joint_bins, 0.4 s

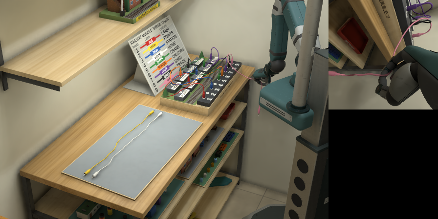R joints 20 48 136 -51 -44, 462 -163 834, 11 -49 -87, 97 23 0, 0, tips 17 41 107, 20 52 108, 6 43 68. Torso joints 697. Base. Camera -1200 1541 2102, 71 -47 -52, -55 -84 0

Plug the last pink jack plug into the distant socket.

124 165 108 112 128 0 128 128 128 128 128 128 128 128 128 128 128 128 128
